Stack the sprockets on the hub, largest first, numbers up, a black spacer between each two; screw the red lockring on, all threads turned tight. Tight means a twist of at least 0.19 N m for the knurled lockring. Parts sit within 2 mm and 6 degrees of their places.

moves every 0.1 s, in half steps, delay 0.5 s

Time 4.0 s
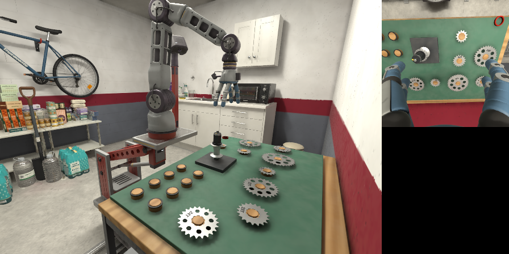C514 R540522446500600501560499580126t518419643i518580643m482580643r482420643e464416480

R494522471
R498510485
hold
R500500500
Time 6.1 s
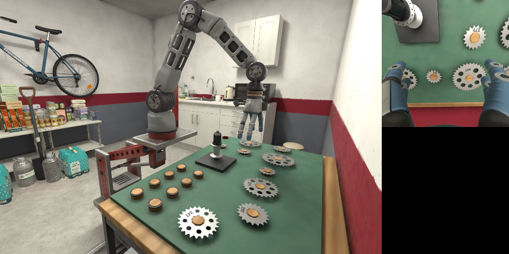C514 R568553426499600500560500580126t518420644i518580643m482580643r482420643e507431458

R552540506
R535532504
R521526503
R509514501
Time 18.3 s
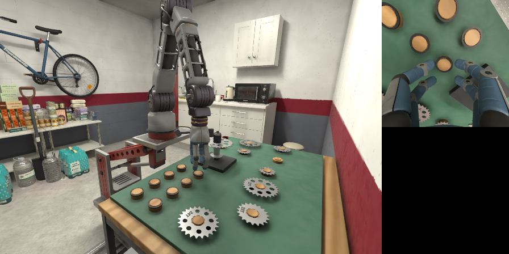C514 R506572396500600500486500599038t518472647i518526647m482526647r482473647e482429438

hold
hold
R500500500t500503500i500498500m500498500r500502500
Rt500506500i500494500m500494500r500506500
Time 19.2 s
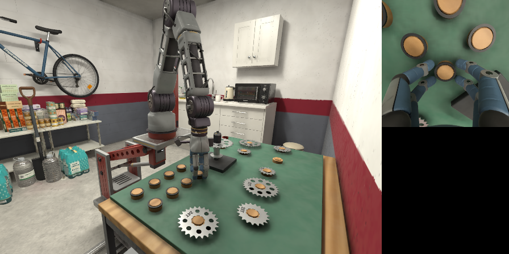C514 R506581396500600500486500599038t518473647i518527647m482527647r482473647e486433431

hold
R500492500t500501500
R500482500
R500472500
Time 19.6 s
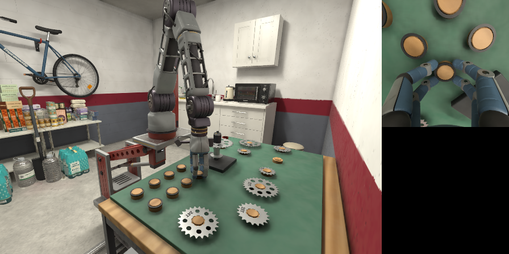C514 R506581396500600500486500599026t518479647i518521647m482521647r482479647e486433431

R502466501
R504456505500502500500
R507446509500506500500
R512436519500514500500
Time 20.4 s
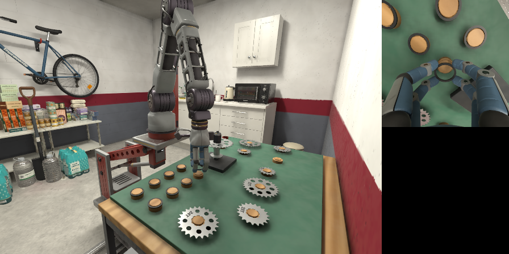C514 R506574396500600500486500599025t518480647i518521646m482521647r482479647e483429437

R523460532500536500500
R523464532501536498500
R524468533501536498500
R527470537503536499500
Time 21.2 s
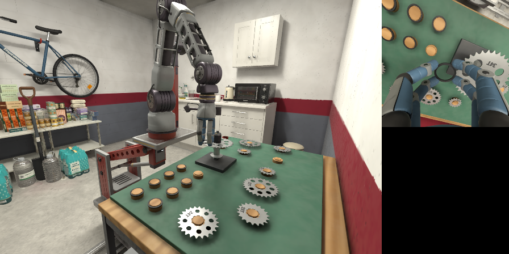C514 R514552407500600500527500596025t518480647i518521646m482521647r482479647e476420458

R534490548501514498500
R523502535
R514512520
R507510509502500501500
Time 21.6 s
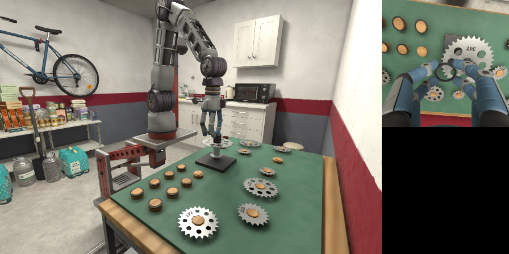C514 R519546415500600500550500587025t518480647i518521646m482521647r482479647e473418465

hold
hold
hold
R500510500
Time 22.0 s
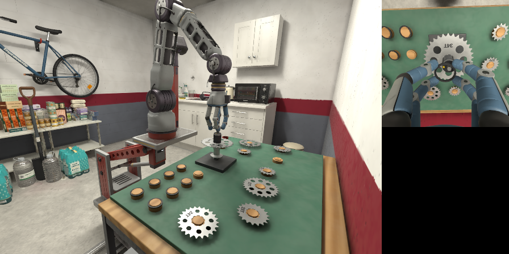C514 R526543425500600500560500580025t518480647i518521646m482521647r482479647e473417470

R499520502
R499524502
R499520502
R500518500
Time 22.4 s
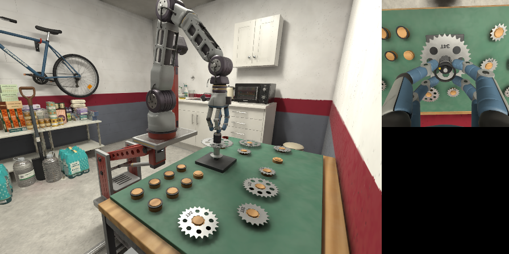C514 R527545426500600500560500580025t518480647i518521646m482521647r482479647e474418469

R500518500
R500522500
R500528500
R500530500
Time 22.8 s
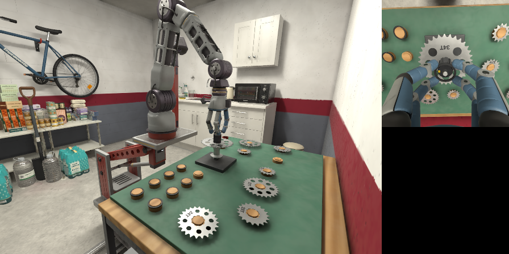C514 R527548426500600500560500580025t518480647i518521646m482521647r482479647e476418468

R500528500t500502500i500498500m500498500r500502500
R500520500
R500512500
R500506500t500498500i500501500m500502500r500499500
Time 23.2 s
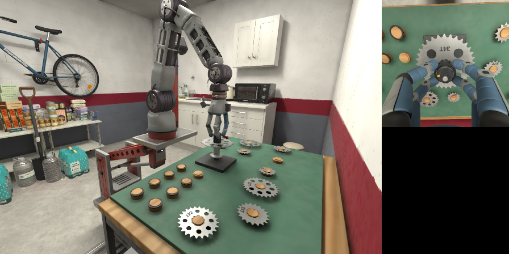C514 R527552426500600500560500580024t518480647i518520646m482520646r482480646e478419466

R500502500t500494500i500506500m500506500r500494500
Rt500492500i500508500m500508500r500492500
Rt500492501i500508501r500492501
Rt500494501
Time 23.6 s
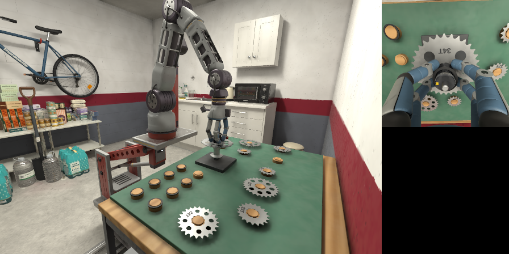C514 R527557426500600500560500580020t518482647i518518646m482518646r482482646e482420463

Rt500495501i500504501r500496501
Rt500496500
Rr500497500
Ri500503500r500497500
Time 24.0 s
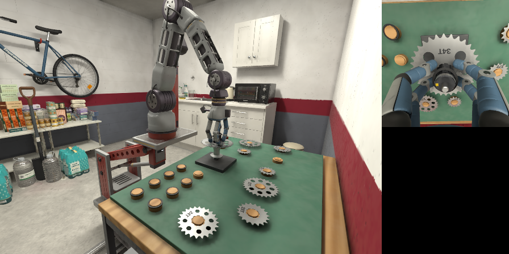C514 R527558426500600500560500580031t518477646i518523646m482523646r482477646e482420462

Rt500502499
Rt500503500
hold
Rt500501500i500500501m500499500r500500501
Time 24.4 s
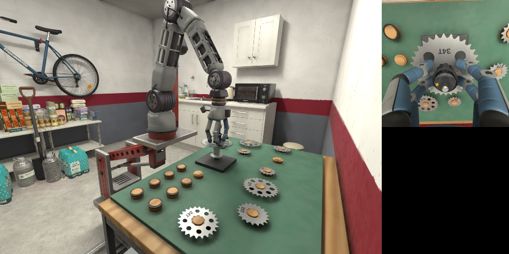C514 R527558426500600500560500580039t518471647i518526647m482526646r482474647e482420462

Rt500503500i500496500m500496500r500504500
R501500498t500505500
R501494498i500495500m500496500r500505500
R501486498t500505500i500495500m500496500r500505500
R500482500t500504500i500495500r500505500
R500482500t500502500i500498500r500502500
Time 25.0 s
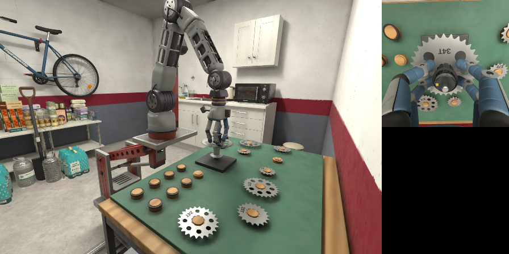C514 R527558426500600500560500580038t518473647i518527646m482526646r482473646e482420462

R500482500t500502500i500498500m500498500r500502500
R500482500t500501500m500500501
R502488501t500502500i500498500m500499500r500503500
R502496501i500497499m500498499r500503499
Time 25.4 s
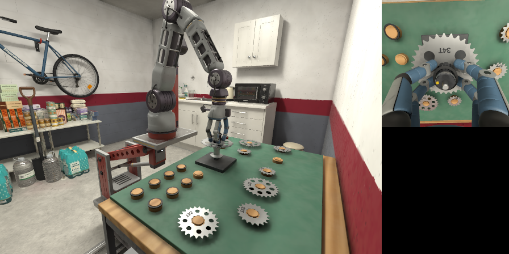C514 R527556426500600500560500580027t518479647i518522647m482521646r482478647e481420464

R500502500m500498499
R498504499t500501500
R498504499t500499500i500500501m500500501r500500501
R498504499r500499501
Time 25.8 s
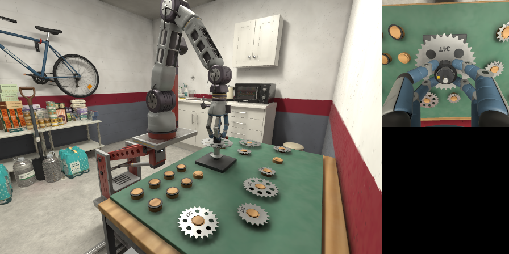C514 R527553426500600500560500580022t518481647i518520646m482519646r482480647e479419465

R501504498i500502501m500501501r500498501
R503504499t500499500
R502502501
R501502503
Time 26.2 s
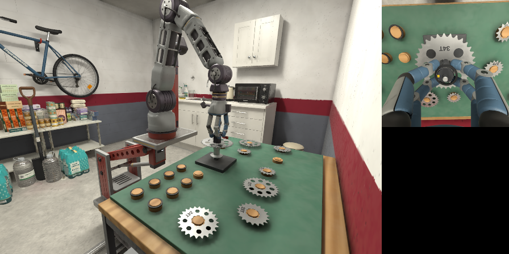C514 R527552426500600500560500580019t518483647i518517646m482518646r482483646e479419465

R499510502
R500518500
R500522500
R500520500t500499500i500501500m500502500r500498500
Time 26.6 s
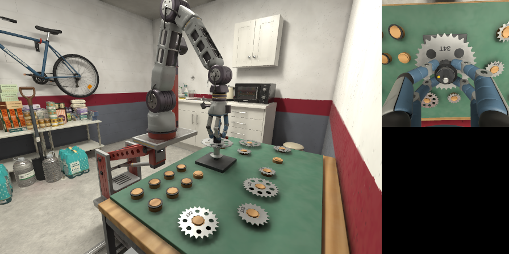C514 R527553426500600500560500580021t518481647i518519647m482518647r482482647e480419465

Rt500495500i500505500m500505500r500495500
R498504499t500493500i500507500m500508500r500493500
Rt500494500i500507500r500493500
Ri500506500m500505500
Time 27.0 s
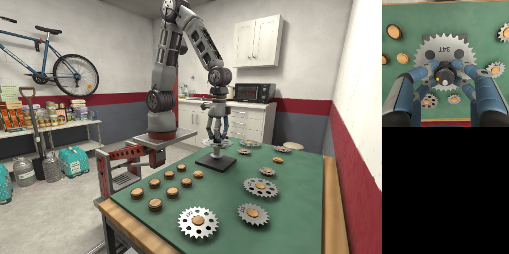C514 R527555426500600500560500580022t518481647i518519647m482518647r482481647e481420464

Ri500505500m500504500r500496500
Rr500497500
Rm500503500
hold
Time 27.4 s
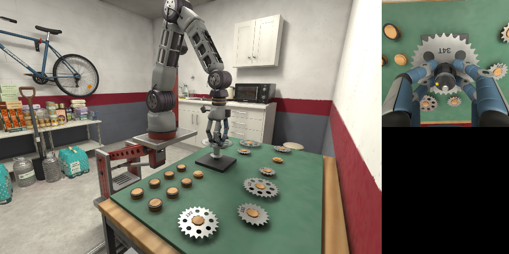C514 R527558426500600500560500580029t518477647i518522647m482522647r482478647e482420462

hold
R500490500
R500478500t500497500i500503500m500502500r500497500
R502464501t500494500i500505500m500505500r500495500
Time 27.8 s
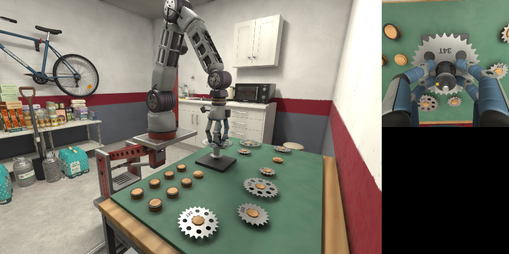C514 R527558426500600500560500580038t518474647i518527646m482527646r482473646e482420462

R505456503t500491500i500508500m500507500r500492500
R510442511t500489500i500509500m500510500r500490500
R518438520t500489500i500511500m500511500r500489500
R532450536500502500500t500489500i500511500m500512500r500488500
R549470550500504500500t500489500i500512500m500512500r500488500
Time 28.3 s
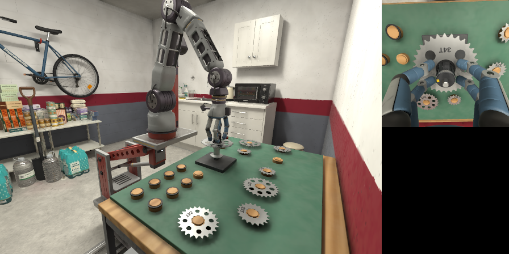C514 R527555426500600500560500580041t518472647i518529646m482529646r482471646e481420463

R564492564500506500500t500489500i500512500m500512500r500488500
R573510573501508498500t500488500i500512500m500512500r500488500
R578526579501512498500t500488500i500512500m500512500r500488500
R576534583503514499500t500488500i500512500m500512500r500488500
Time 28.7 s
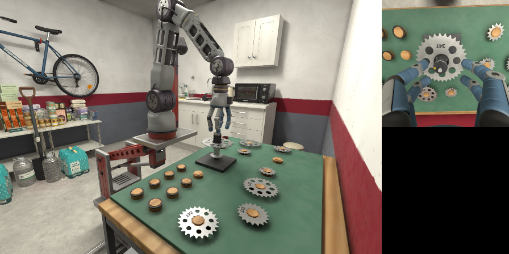C514 R529543429500600500560500580064t518460647i518540647m482540647r482460646e475418470

R577538581503514499500t500489500i500512500m500512500r500488500
R577540578501514498500t500490500i500512500m500511500r500489500
R577542578501514498500t500491500m500508500r500492500
R576544580501514498500t500495500
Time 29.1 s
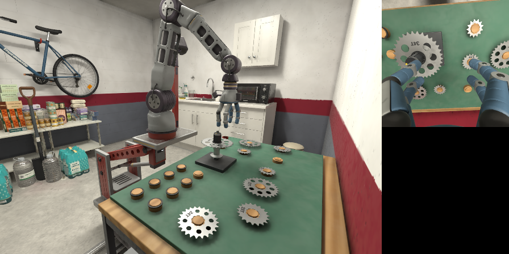C514 R542543442500600500564500577092t518446647i518554647m482554647r482446647e477418473

R574546579503514499500
R573548576501512498500
R569550571501508498500t500501500
R563550566501506498500
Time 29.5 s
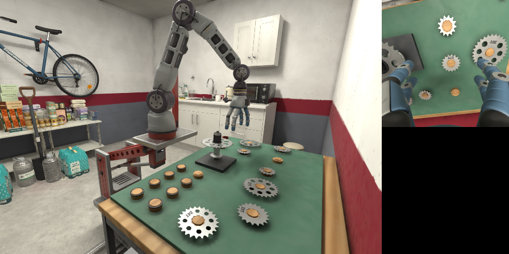C514 R558550458500600500571501570122t518431647i518569647m482569647r482431647e491421474

R551548551
R538544539
R523538523
R512532512
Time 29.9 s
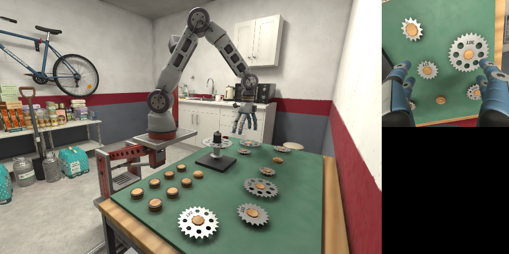C514 R573560474500600500578500563126t518428647i518571647m482571647r482429647e507428478

R504518505
hold
hold
hold
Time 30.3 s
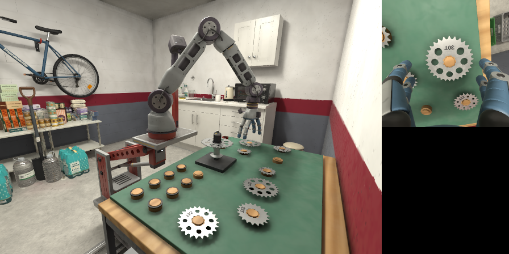C514 R583569484500600500579500562126t518429647i518571647m482571647r482429647e519435483

R500510500
R500522500
R502534501
R502538501
R502534501
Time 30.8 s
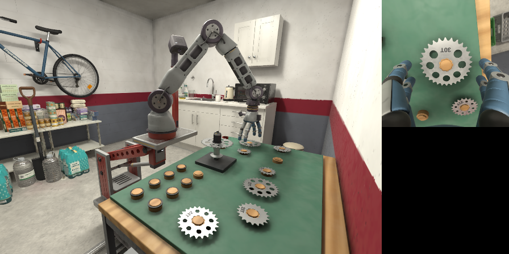C514 R584572485500600500579500562126t518429647i518571647m482571647r482429647e523438484

R500524500
R500512500
hold
hold
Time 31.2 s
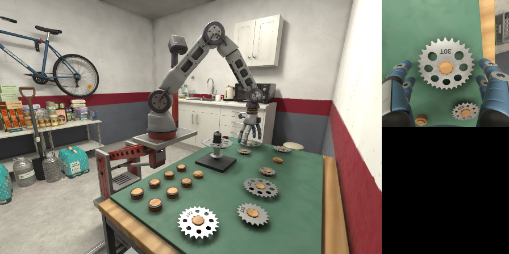C514 R584577485500600500579500562126t518429647i518571647m482571647r482429647e525440484

Rt500501500i500499500m500499500r500501500
Rt500505500i500495500m500495500r500505500
Rt500508500m500492500r500508500
Rt500504500i500496500m500496500r500504500
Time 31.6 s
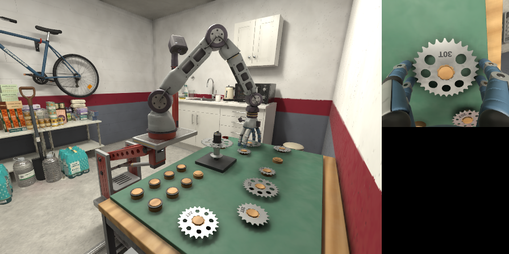C514 R584581485500600500579500562126t518429647i518571647m482571647r482429647e528443484

Rt500502500i500496500m500496500r500504500
Rt500499501i500497501m500497501r500502501
Rt500503501i500492502m500491502r500508502
Rt500506502i500490503m500489503r500512503
Rm500490502r500512502
Ri500491502
Rm500490502
hold
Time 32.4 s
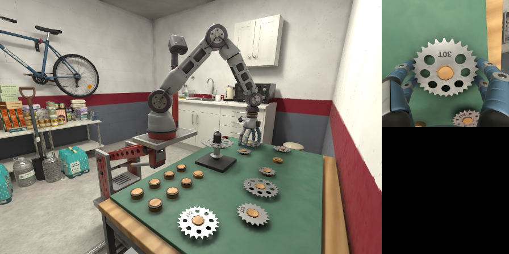C514 R584581485500600500579500562116t518433647i518566647m482565647r482434647e528443484

hold
R500492500
R500482500
R498472499
R497466498
R488456488499500502500
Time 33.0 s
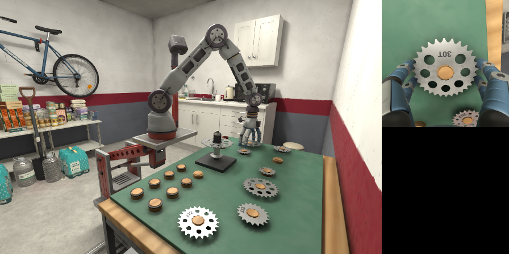C514 R584581485500600500579500562115t519434648i518565647m482565647r482435647e528443484

R478450475
R462444459500498500500
R450444447500496500500
R441442439500494500500
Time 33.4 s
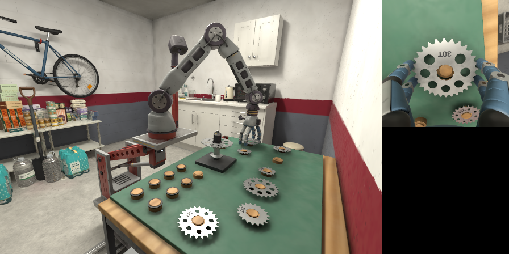C514 R584577485500600500579500562115t519434648i518565648m482565647r482435647e527441484

R435444433500492500500
R433446430500490500500
R432450427499488502500
R432452427499486502500
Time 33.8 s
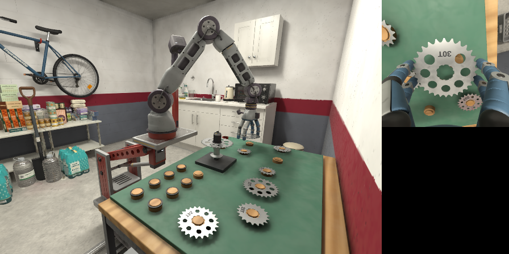C514 R578567479500600500578500563115t519434648i518565648m482565647r482435647e518435482

R432452427501484503500
R429454428502484501500
R428460425500486500500
R427466424499488502500
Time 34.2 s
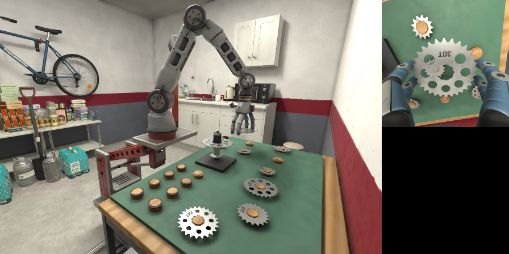C514 R565556466501600501574499567115t519434648i518565648m482565647r482435647e503426476

R428474422499490502500
R430486426499492502500
R434498431499494502500
R445508444499496502500
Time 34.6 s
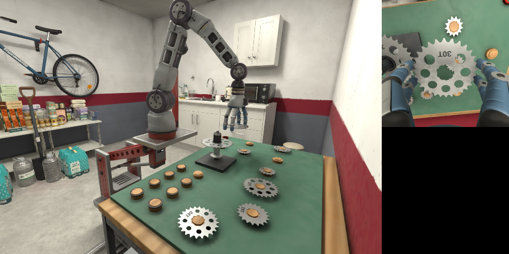C514 R551547451500600502566498575115t519434648i518565648m482565647r482435647e488420473

R455510455
R468512467
R478510475
R489506487
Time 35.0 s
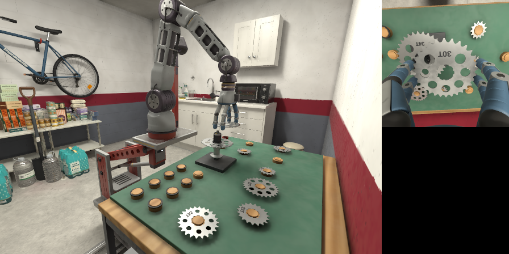C514 R536543436500600502561498579115t519434648i518565648m482565647r482435647e477418472

hold
hold
hold
R500508500501500503500
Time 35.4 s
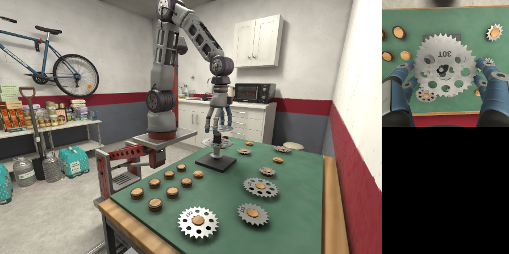C514 R528545427500600502560499580115t519434648i518565648m482565647r482435647e475418469

R500516500
R500520500
R499518502502500501500
R500518500
R500518500r500512503
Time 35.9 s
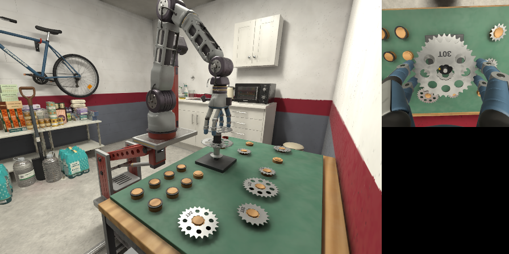C514 R527545426500600502560499580115t519434648i518565648m482565647r482435647e475418468

R500520500
R500524500
R500526500
R500524500
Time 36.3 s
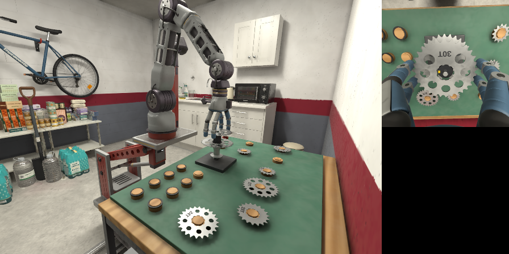C514 R527549426498600502560499580115t519434648i518565648m482565647r482435647e478419466

R500518500
R500510500
hold
hold
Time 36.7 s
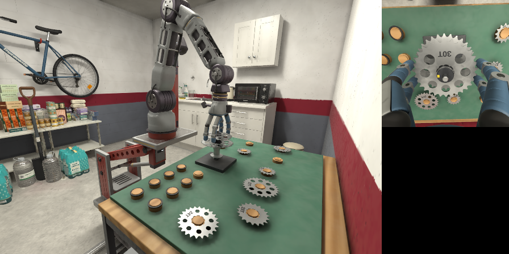C514 R527553426498600503560499580115t519434648i518565648m482565647r482435647e480420464

hold
R500500500t500502500i500496501m500495501r500506501
Rt501500500i500500501m500500501r500500501
Rt500499500i500501500m500501500r500499500
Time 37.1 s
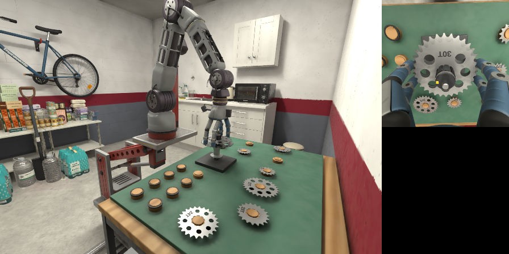C514 R527557426498600503560499580115t519434648i518565648m482565647r482435648e483421462

hold
Rt499499500i500501500m500501500r500499500
Rt500498500
Rt500497500i500503500m500503500r500497500
Ri500503500m500503500
Rt500498499i500502499r500498499
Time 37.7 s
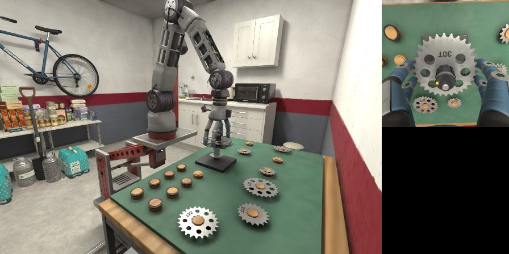C514 R527557426498600503560499580117t519433647i518566648m482566647r482434648e483421461

Ri500502499m500502499r500498499
R500494500
R500486500
R498474499
R495464497
R482454494t500504500i500497500m500496500r500504500
R467450485t500508500i500493500m500493500r500507500
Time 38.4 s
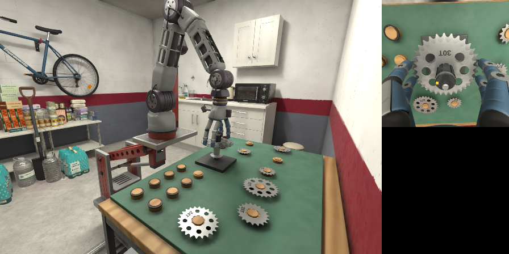C514 R527557426498600503560499580124t519430647i518570647m482570647r482431647e483421461

R444454473t500511500i500490500m500490500r500510500
R422468463498500499500t500510500i500489500m500489500r500510500
R406490458t500507500i500489500m500489500r500511500
R401512455t500505500i500489500m500489500r500511500
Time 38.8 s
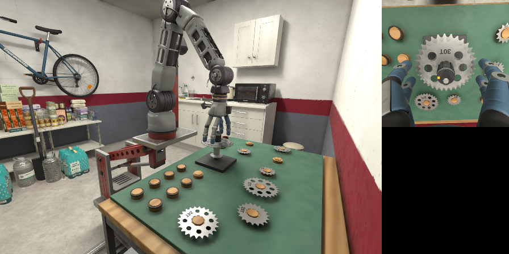C514 R526553426498600503560499580125t519429647i518571647m482571646r482430647e480420464

R404536457497500501500t500505500i500489500m500489500r500512500
R413558462t500506500i500489500m500488500r500512500
R430576470497500501500t500507500i500488500m500488500r500512500
R447586475497500501500t500508500i500488500m500488500r500512500
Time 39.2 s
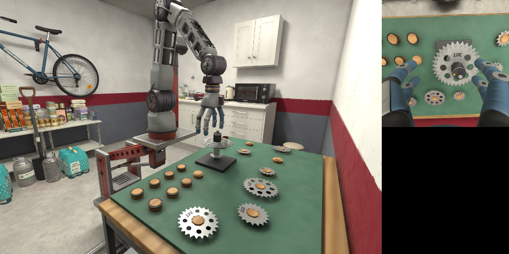C514 R516544421499600503560499580104t519440647i518561647m482560647r482439647e470417470

R465582484t500508500i500488500m500488500r500512500
R480572490t500508500i500488500m500488500r500512500
R490556497t500508500i500494500m500495500r500505500
R496542500t500509500i500495500m500495500r500505500
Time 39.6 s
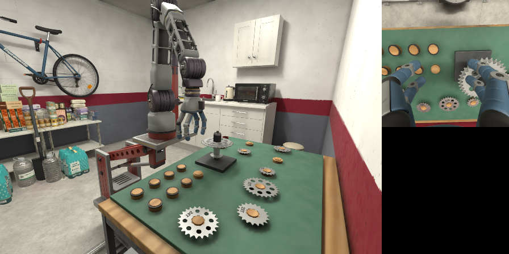C514 R497550413500600501560499580085t519447647i518548647m482547646r482453647e466417466

R498526499t500510500i500496500m500496500r500504500
R501512498t500511500
Rt500508498i500486497m500487497r500514497
Rt500501500i500499500m500499500r500501500
